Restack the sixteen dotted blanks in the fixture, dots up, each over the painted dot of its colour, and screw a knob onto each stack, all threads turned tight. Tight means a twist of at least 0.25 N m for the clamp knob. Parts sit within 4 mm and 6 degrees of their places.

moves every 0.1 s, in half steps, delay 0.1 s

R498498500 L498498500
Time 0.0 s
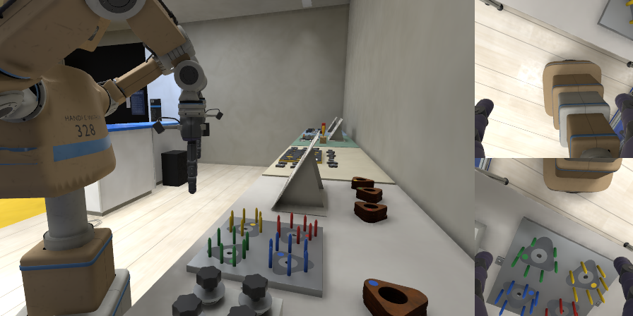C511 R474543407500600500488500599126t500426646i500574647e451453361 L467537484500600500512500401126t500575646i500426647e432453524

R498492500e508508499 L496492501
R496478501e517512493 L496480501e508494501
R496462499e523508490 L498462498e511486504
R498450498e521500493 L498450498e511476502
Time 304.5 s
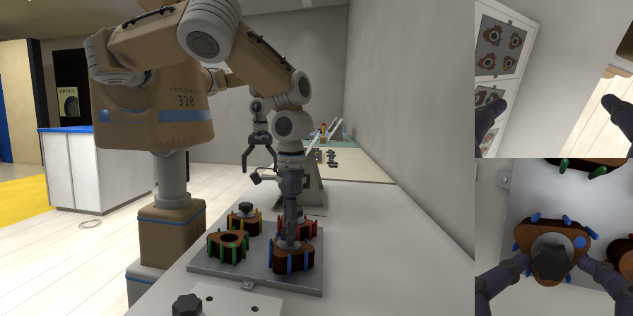C511 R529569391500600501489499599049t500467646i500532646e488468371 L523558504500600500401500489102t500560646i500441647e540459545

R496498501500388500500
R498498501500386500500e504502502
R498496501499386498500
R497498499499388498500e502504503
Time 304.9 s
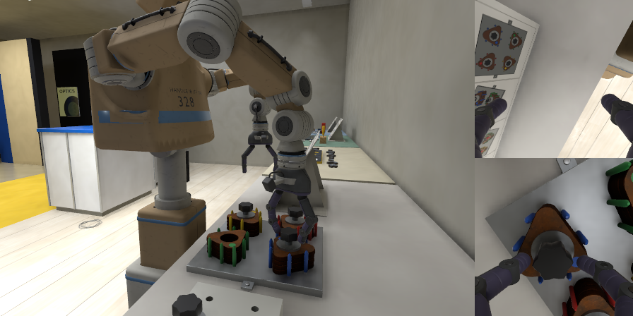C511 R529570391500600501420499560049t500467646i500532646e488468371 L523558503500600500401500489102t500560646i500441647e540459545

R498496501500384500500e503510505
R497498502500388500500
R497496502500388500500e504502507
R498496501499386498500e503502505
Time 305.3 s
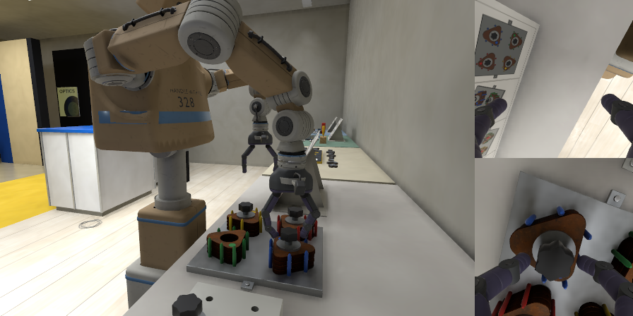C511 R529569391499600500402499481049t500467646i500532646e488468371 L523558503500600500401500489102t500560646i500441647e540459545

R497498499500386500500e503504505
R497498499500388500500e503504505
R496498501500386500500e502506503
R497496502502386499500t500506500i500494500
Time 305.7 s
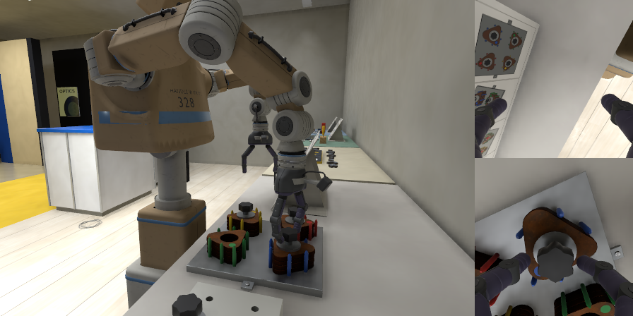C511 R529569391499600499448499415049t500467646i500532646e488468371 L523558503500600500401500489102t500560646i500441647e540459545

R497498502502386499500t500512500i500488500e502498503
R498496501500394500500t500512500
R498496501500434500500t500502500i500498500
R498496501500474500500t500503498i500491497
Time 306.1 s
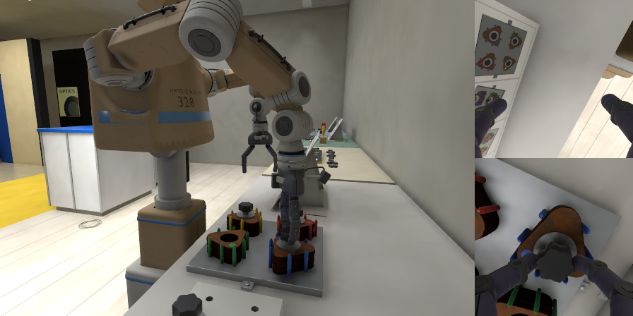C511 R529569391499600500515500401035t500475647i500527647e489467372 L523558503500600500401500489102t500560646i500441647e540459545

Rt500512495i500479492
Rt500520492i500468486
R498496504499508498500
R498496504499542498500t500522491i500467486
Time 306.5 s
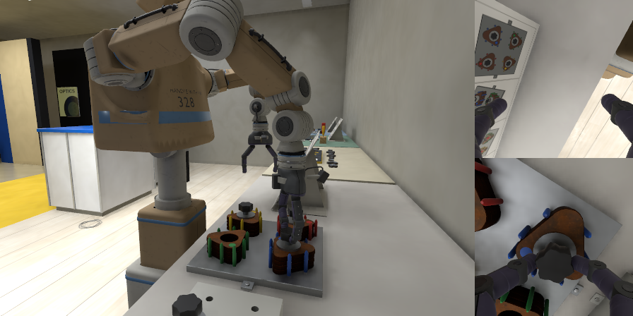C511 R529570391500600499515499401032t500477645i500525646e489467372 L523558503500600500401500489102t500560646i500441647e540459545

R498496504500580500500t500521492
R498496501500600500500
R497496502500606500500
R497496502500606500500
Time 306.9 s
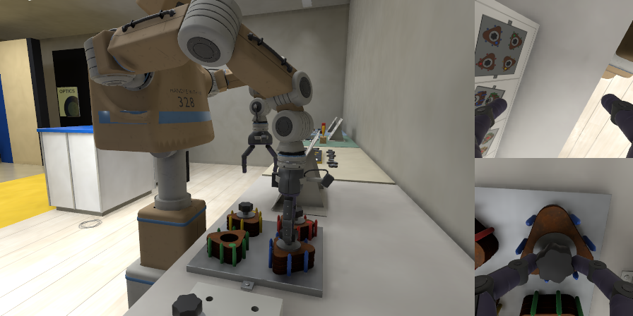C511 R529570391500600500452499412031t500477645i500525646e488471370 L523558503500600500401500489102t500560646i500441647e540459545

R497496502500604500500
R497496502500604500500
R497496502500604500500
R498496504500602500500
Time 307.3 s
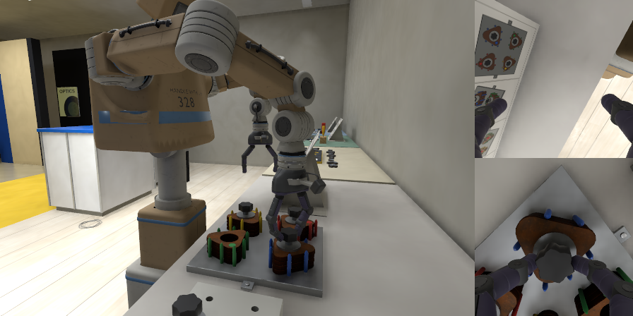C511 R529570390500600500405500469031t500477645i500525646e487475368 L523558503500600500401500489102t500560646i500441647e540459545

R496496505500606500500e501512502
R496496505500604500500
R496496505500604500500e505504504
R496496505500604500500e502502503
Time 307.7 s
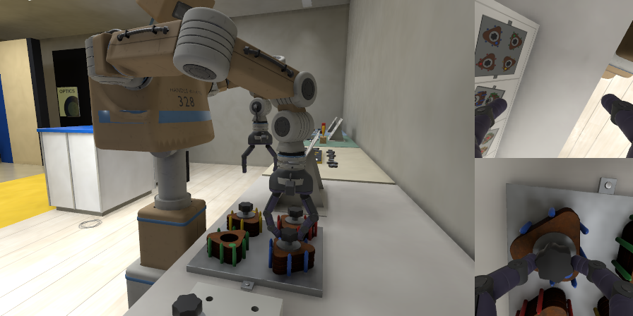C511 R529570390500600500409500543031t500476645i500524646e486477367 L523558503500600500401500489102t500560646i500441647e540459545

R496496505501604502500e503500505
R498496504501604502500e504500507
R499496506500604500500
R497496507500604500500e503500505
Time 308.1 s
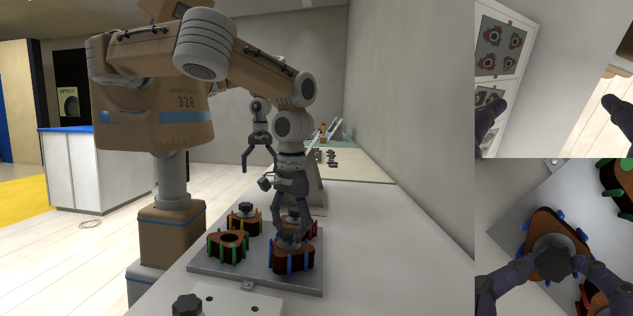C511 R529570390500600500464500593031t500476645i500524646e486477367 L523558503500600500401500489102t500560646i500441647e540459545

R499496506500602500500
R499496506500586500500e504498507
R499496506502570499500
R499496506502560499500
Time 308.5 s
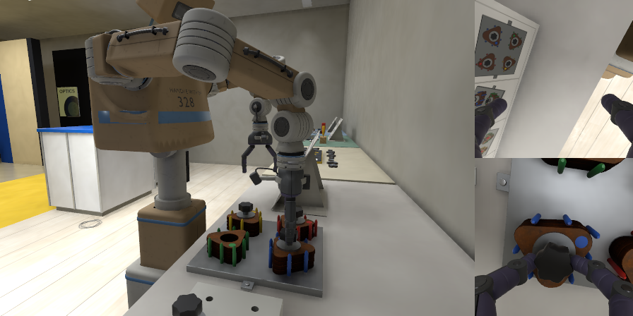C511 R529570390500600500526500597031t500476645i500524646e486477367 L523558503500600500401500489102t500560646i500441647e540459545

R498496504500558500500e503500505
R499496506500558500500e508490509
R499496506500560500500
R498496504502560499500
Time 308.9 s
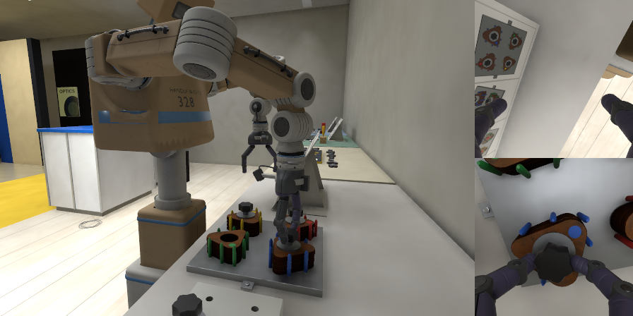C511 R529570390500600499563500577031t500476645i500524646e486477368 L523558503500600500401500489102t500560646i500441647e540459545

R498496504502558499500i500470487e500506500
R498496504502544499500e505494504
R499496506500528500500
R497496502500494500500
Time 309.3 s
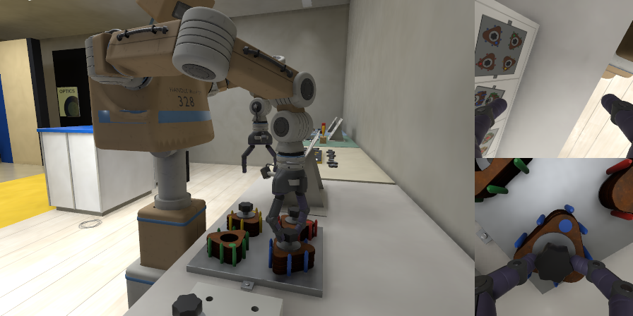C511 R529570390500600500584500554031t500476645i500524646e486477368 L523558503500600500401500489102t500560646i500441647e540459545

hold
hold
hold
hold
R498496504500510500500
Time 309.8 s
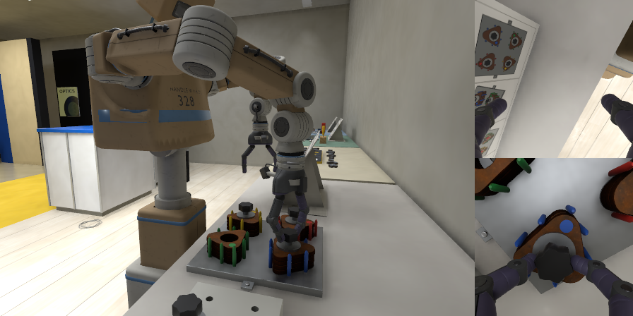C511 R529570390500600500580500559031t500476645i500524646e486476367 L523558503500600500401500489102t500560646i500441647e540459545

R498496504500518500500
hold
hold
hold
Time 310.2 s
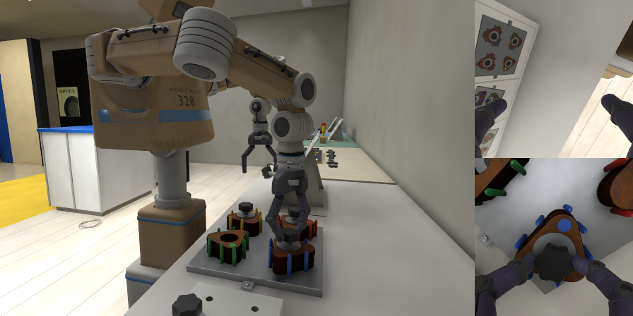C511 R529570390500600500584500554031t500476645i500524646e486477368 L523558503500600500401500489102t500560646i500441647e540459545

Rt500512496i500484495
Rt500499500i500499500
Rt500498500i500502500
R498496501t500496500i500504500
Rt500494500i500507500
Rt500493500i500507500
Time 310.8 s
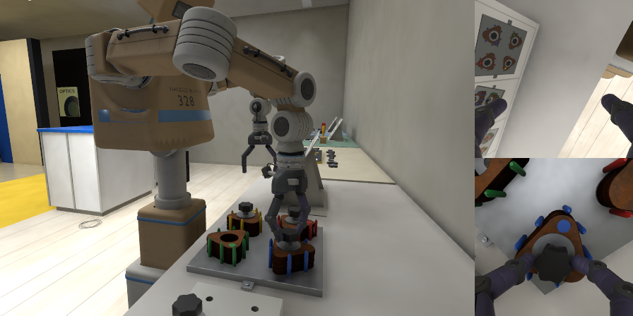C511 R529570391500600500585500553038t500472646i500527646e486477367 L523558503500600500401500489102t500560646i500441647e540459545

Rt500496500i500505500
Ri500502500
R496484501
R496460501e502466499
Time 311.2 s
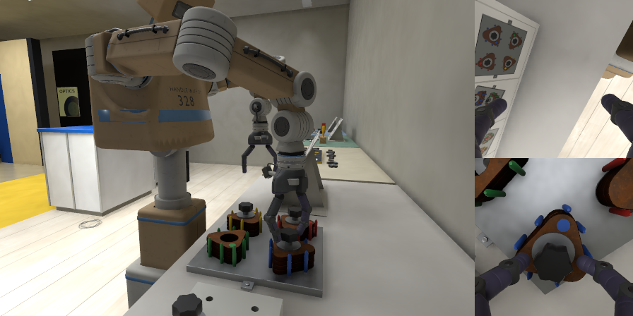C511 R529570390500600500585500553049t500467646i500532646e486476367 L523558503500600500401500489102t500560646i500441647e540459545

R490450492500490500500e495452492
R479456478500472500500
R466470462500456500500
R456480450500442500500
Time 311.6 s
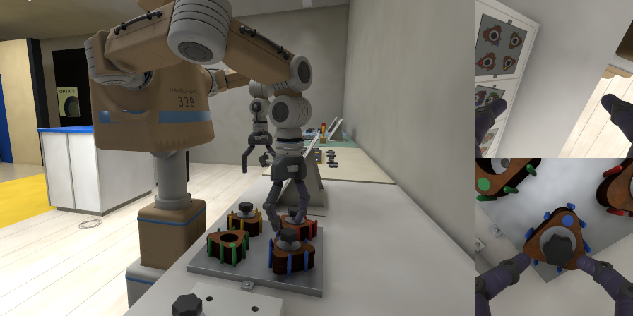C511 R526561387501600500577499564049t500467646i500532646e482468362 L523558504500600500401500489102t500560646i500441647e540459545

R448488443500434500500
R447490441498430501500
R447490441498428501500
R448492443500428500500
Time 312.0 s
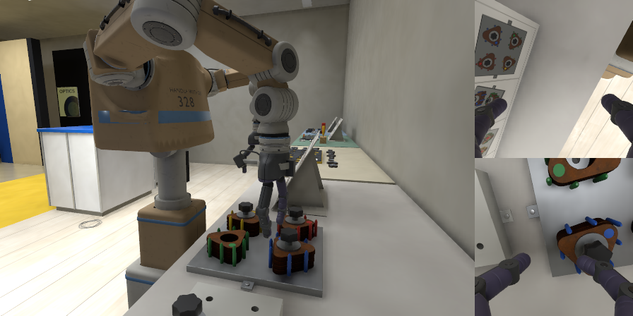C511 R516559375501600500538500592049t500467646i500532646e470465353 L523558503500600500401500489102t500560646i500441647e540459545

R448494443500432500500
R448496443498432501500
R448498443498430501500
R450500445498430501500
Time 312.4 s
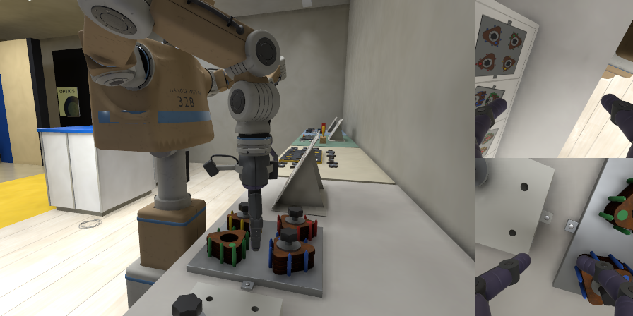C511 R505558362501600500488500599049t500467646i500532646e458464345 L522558503500600500401500489102t500560646i500441647e540459545

R450502445498430501500
R448504443500428500500
R448506443500430500500
R448508443498428501500
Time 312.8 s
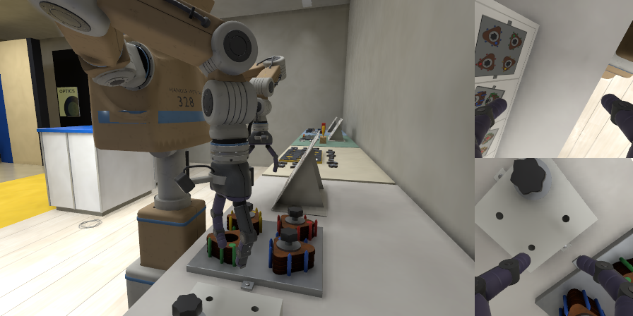C511 R495560350501600501441499581049t500467646i500532646e445465341 L523558503500600500401500489102t500560646i500441647e540459545

R451508446498432501500e454520487
R457506452497440499500e461516492
R463506462497450499500e467510493
R474502471500462500500
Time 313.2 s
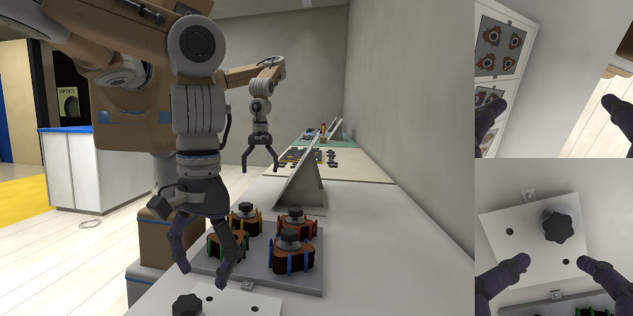C511 R485562339500600501411500546049t500467646i500532646e436468339 L522558503500600500401500489102t500560646i500441647e540459545

R483500485500478500500
R491498494498490501500
hold
R499496503
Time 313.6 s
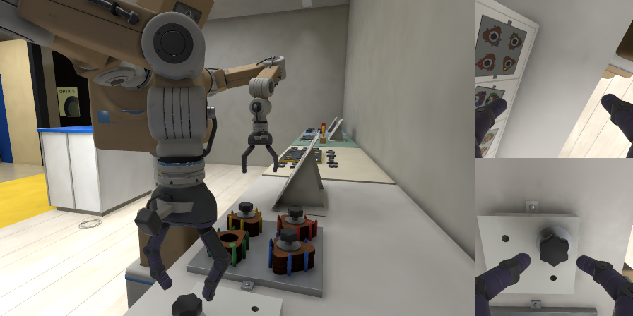C511 R482563335500600501405499532049t500467646i500532646e434469339 L522558503500600500401500489102t500560646i500441647e540459545

hold
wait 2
R501496504
hold
hold
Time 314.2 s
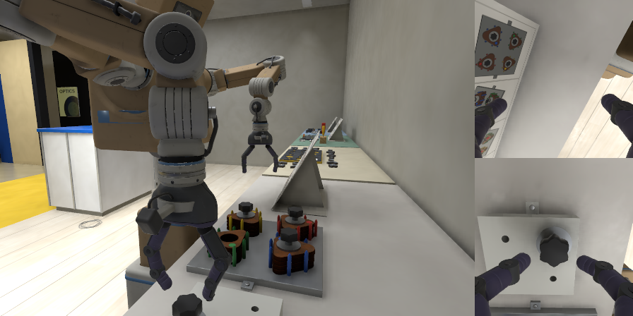C511 R482563335500600500405499533049t500467646i500532646e435469339 L522558503500600500401500489102t500560646i500441647e540459545

hold
R497512502500498500500
R497526502499494498500e507516500
R497532502e507522500
